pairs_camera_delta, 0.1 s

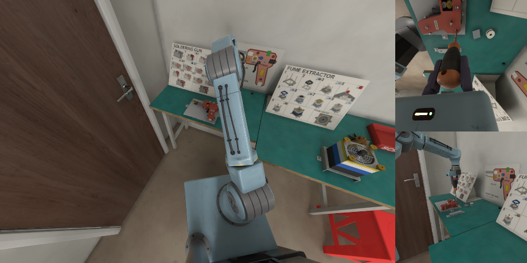R 142 -296 791, 0 58 81, 19 -80 57, 33. Head -9 55. Camera 687, 0 -57 -82

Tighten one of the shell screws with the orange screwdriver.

position x=+3 y=+3 z=+0 rotation rx=+0.0 ry=+6.6 rz=+9.4 grip=-33
